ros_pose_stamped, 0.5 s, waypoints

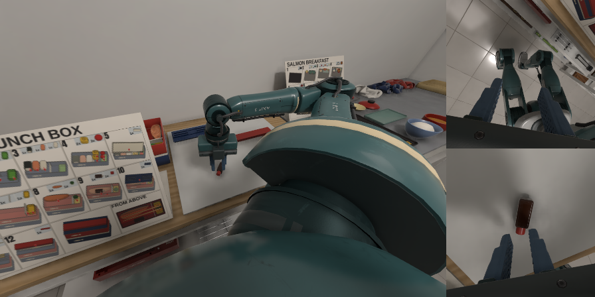R 294 -325 56, 0 0 -100, -74 -68 0, 24. L 282 234 221, -4 -28 -96, -11 -95 28, 50. Base. Head -53 42. Camera 80 -67 440, 45 -59 -67, -80 -60 0
right_pose: {position: {x: 0.2941, y: -0.3251, z: 0.0563}, orientation: {x: -0.915, y: 0.403, z: 0.001, w: 0.001}}
right_gripper: {position: 0.0236}
left_pose: {position: {x: 0.2824, y: 0.2343, z: 0.2214}, orientation: {x: 0.988, y: -0.060, z: -0.014, w: 0.141}}
left_gripper: {position: 0.0500}
base: {forward: 0.0000, left: 0.0000, turn_left: 0.000}
head: {pan: -0.927, tilt: 0.733}

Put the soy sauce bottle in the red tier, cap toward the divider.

right_pose: {position: {x: 0.2988, y: -0.3395, z: 0.0613}, orientation: {x: -1.000, y: -0.005, z: 0.000, w: 0.002}}
right_gripper: {position: 0.0667}
left_pose: {position: {x: 0.2823, y: 0.2343, z: 0.2214}, orientation: {x: 0.988, y: -0.060, z: -0.014, w: 0.141}}
base: {forward: 0.0000, left: -0.0001, turn_left: 0.000}
